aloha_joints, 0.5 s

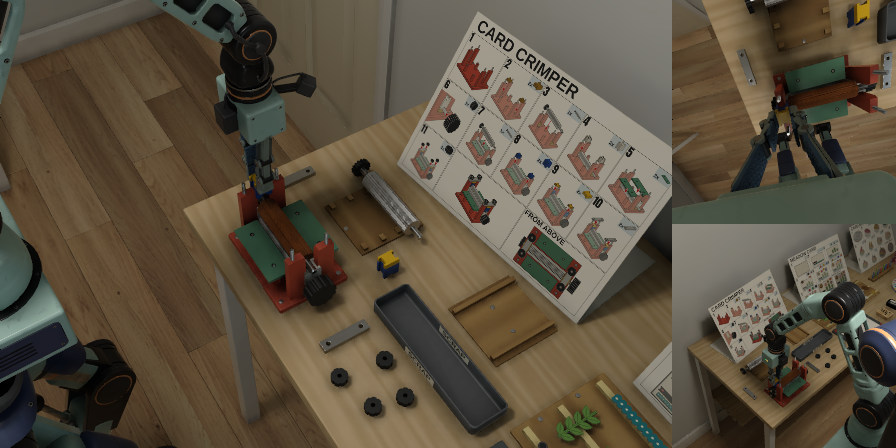R joints -2 23 0 119 1 37 3, 450 17 134, 1 1 -100, -3 -100 -1, 20. Torso joints 376. Base. Camera 63 -766 1104, 35 51 -78, 83 -56 1
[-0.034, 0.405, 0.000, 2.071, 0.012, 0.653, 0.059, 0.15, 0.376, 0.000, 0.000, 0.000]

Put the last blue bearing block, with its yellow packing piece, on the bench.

[-0.041, 0.336, -0.001, 1.990, 0.007, 0.808, 0.069, 0.00, 0.376, 0.000, 0.000, 0.000]
